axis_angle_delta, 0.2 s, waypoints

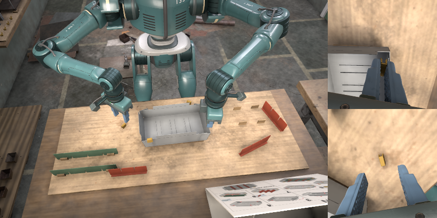R 432 -208 89, 0 0 -100, -65 -76 0, 46. L 532 123 140, 0 0 -100, 99 -17 0, 8. Base. Camera 979 -67 833, -60 3 -80, 9 100 -2

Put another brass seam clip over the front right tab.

right position: 0.0 0.0 0.0; rotation: -0.04 0.29 -0.96 0.1
left position: 1.2 -1.9 -1.0; rotation: 0.00 0.00 1.00 8.0; gripper: 0.0
base: 0.0 0.0 0.0
